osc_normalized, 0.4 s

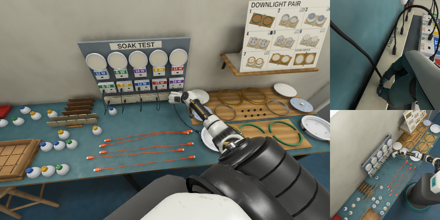R 562 -485 54, 71 -42 -56, 50 87 -2, 0, tips 15 36 124, 17 56 125, 6 45 63, -10 42 57, -22 41 51. Base. Head -36 50. Camera 52 -49 717, 52 -38 -76, -59 -81 0

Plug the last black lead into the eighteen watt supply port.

[0.015, -0.009, 0.003, 0.000, 0.000, 0.000, 1.00, 0.000, 0.000, 0.000, 0.000, 0.000, 0.000, 0.000, 0.000, 0.000, 0.000, 0.000, 0.000, 0.000, 0.000, 0.000, 0.000, 0.000, 0.000, 0.000, 0.000]
